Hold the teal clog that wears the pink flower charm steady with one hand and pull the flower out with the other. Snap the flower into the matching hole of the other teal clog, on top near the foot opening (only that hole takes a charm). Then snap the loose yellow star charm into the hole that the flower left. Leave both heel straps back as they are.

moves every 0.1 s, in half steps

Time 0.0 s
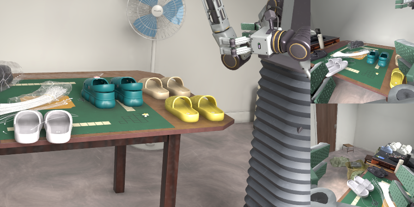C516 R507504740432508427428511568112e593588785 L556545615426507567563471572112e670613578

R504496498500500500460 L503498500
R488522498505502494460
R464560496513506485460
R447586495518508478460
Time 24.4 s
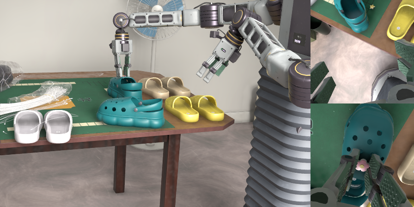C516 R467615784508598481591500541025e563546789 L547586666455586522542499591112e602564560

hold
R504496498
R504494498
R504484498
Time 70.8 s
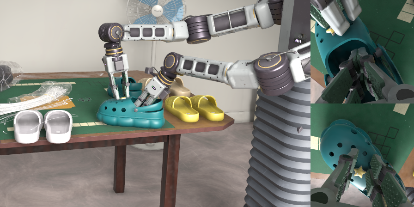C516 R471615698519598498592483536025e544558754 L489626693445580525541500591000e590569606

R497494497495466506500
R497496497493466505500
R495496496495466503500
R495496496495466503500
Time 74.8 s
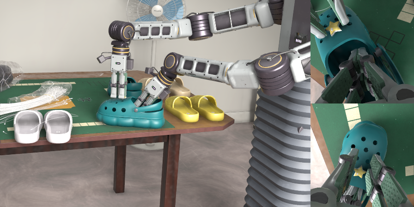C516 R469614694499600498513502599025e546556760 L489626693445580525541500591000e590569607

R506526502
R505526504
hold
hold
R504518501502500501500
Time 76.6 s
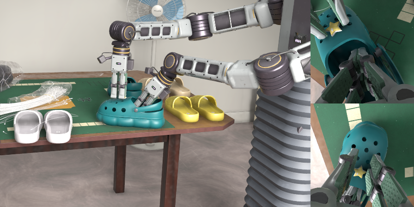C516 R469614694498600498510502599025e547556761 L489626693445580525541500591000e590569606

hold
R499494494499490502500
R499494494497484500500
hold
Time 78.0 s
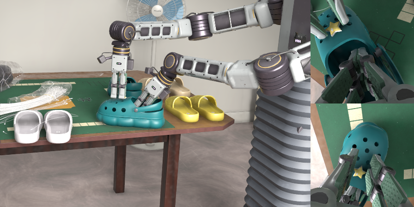C516 R469614694498600498507503600025e547556761 L489626693445580525541500591000e590569606

R501494496497500500510
hold
R501496498498500499497
R500498500500500500500
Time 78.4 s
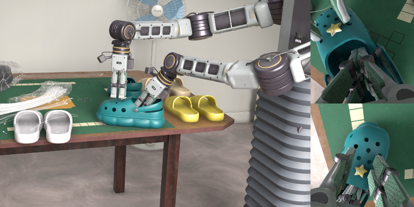C516 R469613694498600497507503600031e547555761 L489626693445580525541500591000e590569606

hold
hold
hold
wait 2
R499504502500504484510
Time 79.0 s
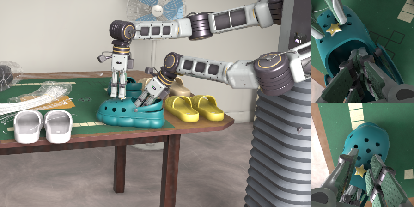C516 R469614694499600497507503600026e547555761 L489626693445580525541500591000e590569606

R496508502500508472500
R496508499500508472500
R500508500502506478500
R502504501502504488500
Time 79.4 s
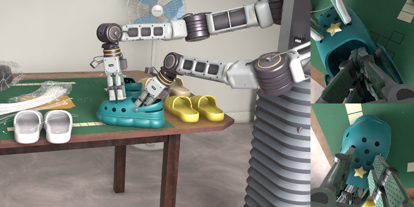C516 R468616694518598497513500599036e543555751 L489626693445580525541500591000e590569606

hold
hold
hold
R500500500
R500502500
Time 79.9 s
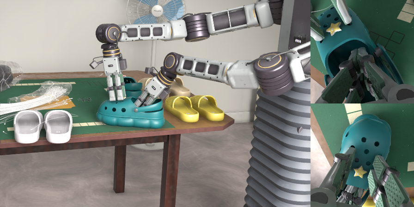C516 R468616694518598497513500599036e543555750 L489626693445580525541500591000e590569606

R500502500
hold
hold
R502498501500500500464
hold
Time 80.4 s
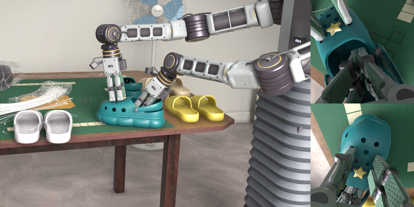C516 R468616694518598497513500599033e543555750 L489626693445580525541500591000e590569606

hold
hold
R501500498
hold
hold
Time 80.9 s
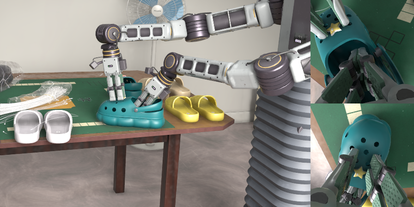C516 R468616694518598497513500599026e542555750 L489626693445580525541500591000e590569606

R503496500502500510500
R504492498503500521500
R507490498502500525500
R507490498502500523500
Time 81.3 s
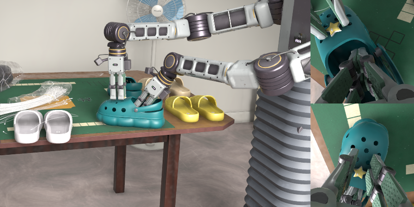C516 R468615694506600499513500599026e545556757 L489626693445580525541500591000e590569606

R504492498500500513500
hold
R500500497500500500500
hold
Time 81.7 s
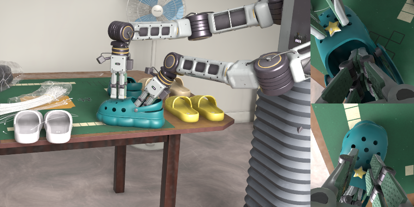C516 R469614694500600499513501599026e546555760 L489626693445580525541500591000e590569606

R501500498
R503502500
R503506503501500498500
hold
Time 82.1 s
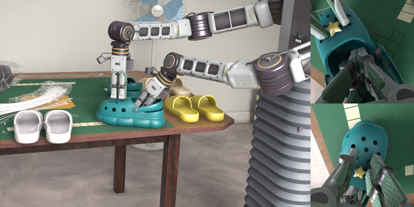C516 R469614694500600499513501599026e546555760 L489626693445580525541500591000e590569606

hold
R503514503
R503520503
R505522504
hold
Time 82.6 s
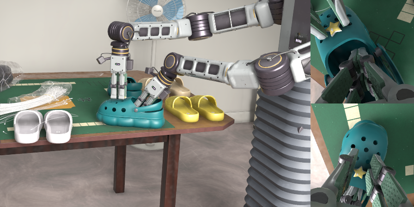C516 R469615694500600499513501599026e546556759 L489626693445580525541500591000e590569607

hold
R503524503
R503526503
hold
hold
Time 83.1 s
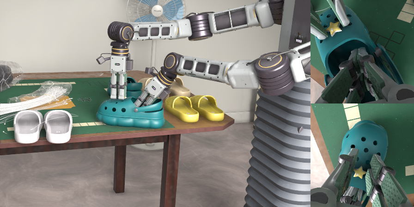C516 R469615694500600499513501599026e546556759 L489626693445580525541500591000e590569607

R503516503502500501500
R502510501
R502508501
hold
hold
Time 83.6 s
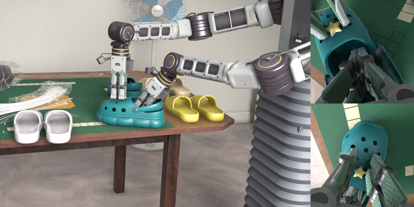C516 R469615694500600499513501599026e546556759 L489626693445580525541500591000e590569607

R500502500499500502500
R500496497
R500494497
hold
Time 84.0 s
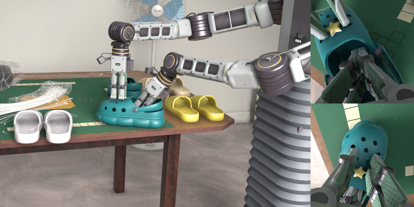C516 R469615694499600499513501599026e546556760 L489626693445580525541500591000e590569606

hold
R500494497499500502500
R500494497499500504500
hold
hold
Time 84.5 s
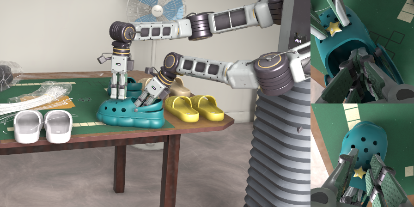C516 R469615694497600499513501599026e547556761 L489626693445580525541500591000e590569606

R500494497499500502500
R500494497499500504500
hold
hold
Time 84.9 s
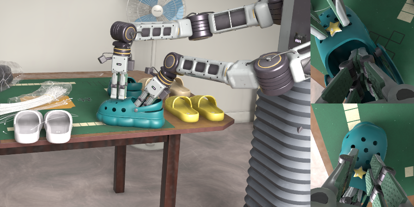C516 R469615694496600499513501599026e547556761 L489626693445580525541500591000e590569606

R500494497498500499500
hold
R500494497498500499500
hold
hold
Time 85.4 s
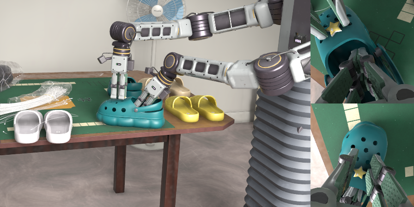C516 R469615694497600499513501599026e547556761 L489626693445580525541500591000e590569606

R500496497500500497500
R500496497498500496500
hold
hold
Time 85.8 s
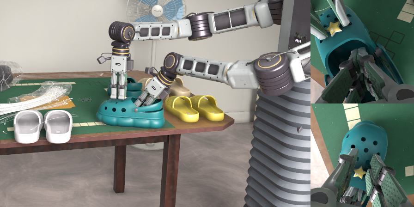C516 R469615694499600499513501599026e546556760 L489626693445580525541500591000e590569606

R500496497500500497500
R500496497498500496500
hold
R500496497498500499500
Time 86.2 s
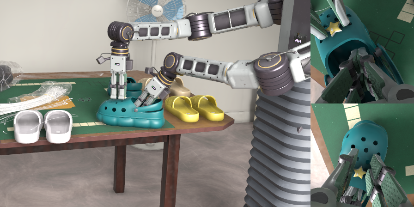C516 R469615694500600499513501599026e546556759 L489626693445580525541500591000e590569606

hold
hold
R500494497498500499510
hold
hold
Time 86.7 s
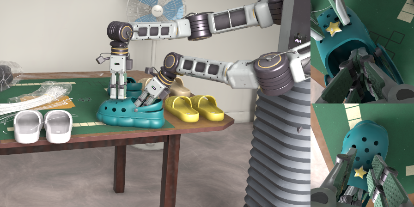C516 R469614694501600498513502599036e546555759 L489626693445580525541500591000e590569606

hold
hold
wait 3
R502500501
hold
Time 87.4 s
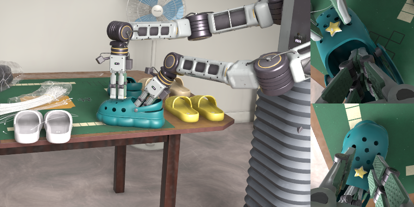C516 R469614694501600498513502599036e546555759 L489626693445580525541500591000e590569606

hold
R500498500
hold
R500494500 L502524494
R501478498 L503514497502500501500
R503460500 L504496498502500504500
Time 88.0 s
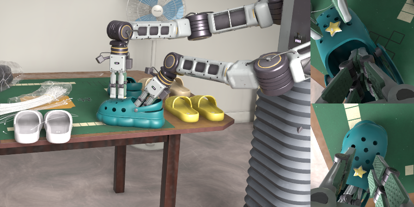C516 R468613694501600498513502599036e546555759 L489626693445580525541500591000e590569606

R507442498499494502500 L515466494
R515434497498486506510 L527434489
R528444494496478507500 L534416484
R535468492494470508500 L535418482
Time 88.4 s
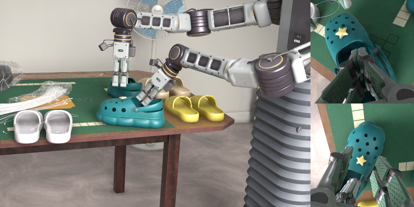C516 R471601694498600496503504600046e547551764 L493615691444579525541500591000e590567598

R535484492492466509500 L539424475498500496500
R534490494492464509500 L546430466495500491540
R534492494494464508500 L559442453493500484540
R535494492492466506500 L568450442489500478540
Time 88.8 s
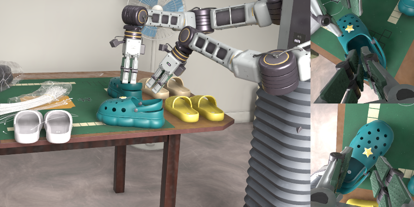C516 R478599693493599489476509597046e551551772 L503601685449583523541500591016e590563588

R535492492491466508500 L573460436486498476540
R536492494492466509500 L575462434488498477540
R536492494492466509500 L575466434490500481540
R535492492492464509500 L576466433493500486540
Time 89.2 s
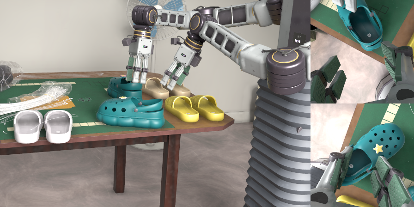C516 R485598691491598481452512587046e556550779 L519594671462591516541501591086e592560577

R534492494492464509500 L576468433495498493526e527504439
R535492492492466509500 L574470432497498500500
R536492494492466509500 L576472433499498507500
R536492494492466509500 L576474433501498511500
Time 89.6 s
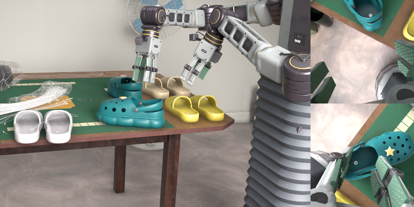C516 R493597690490596473430512570046e561548785 L535588658461591514540502592112e600561561

R536492494494466508500 L577476431503498515500
R535494492492466506500 L571478436503500515500
R534492494491464508500 L546486460501500508500
R535494495492464509500 L517492486
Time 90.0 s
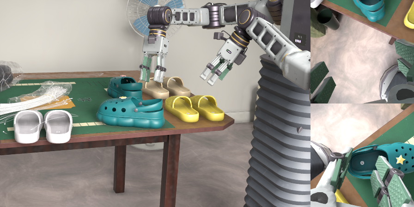C516 R499596689492594466415512552046e565547790 L548584646452586516539505592112e612562547

R532494495492466509500
R534494494492466509500
R538492492492466509500 L504498498
R535490492494468508500
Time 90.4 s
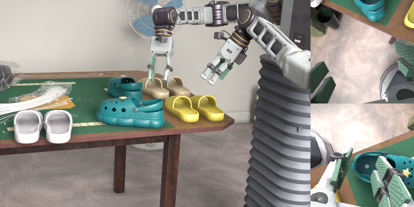C516 R507595688496591458403507524046e569544794 L548584646453587515539505592112e612561547

R522494495496480505500
hold
hold
R503496500500500500500
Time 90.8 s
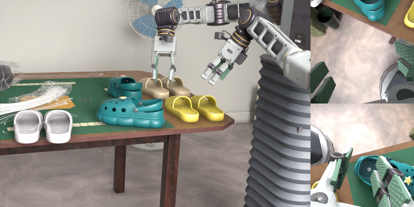C516 R510595688498590456401505515046e570544795 L549584646453587515539505592112e612561547

R503502500
R503532500 L503496500502500501500
R501566498
R501580498 L501498498
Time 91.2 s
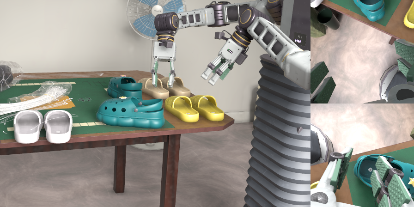C516 R510602688498590456401505514046e570546795 L549584646452586516539504592112e612562547

R503576500
R503562500
R503548500
R503538500
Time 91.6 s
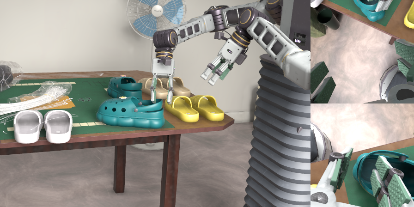C516 R510617688498590456401505514046e570550793 L549584646452586516539504592112e612562547

R503536500
R503520500
R503504500
R503498500
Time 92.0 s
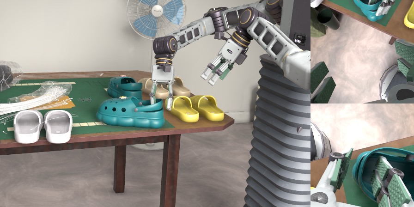C516 R510622688498590456401505514046e570551793 L549584646452586516539504592112e612562547

R503498500500500500460
R503498500500500500460
R503498500500500500460
R504496498500500500462
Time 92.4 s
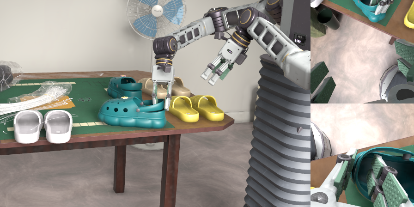C516 R510622688499590456401505514024e570551793 L549584646452586516539504592112e612562547

R501496498
hold
hold
hold
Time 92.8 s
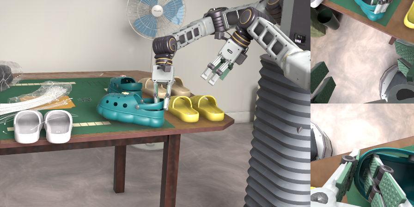C516 R510622688499590456401506514020e570552793 L549584646452586516539504592112e612562547

R499472502500502503500
R491448508500506503500
R470448527500516503500
R449468549499528502500
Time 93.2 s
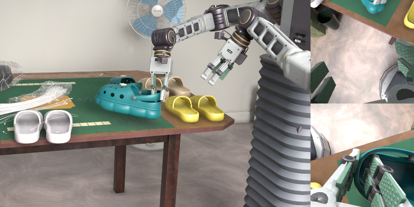C516 R505614692495590456403506523020e571549794 L549584646452586516539504592112e612562547

R436484562499534502500
R434492565502536501500
R434496565502538501500
R435494563500538503500
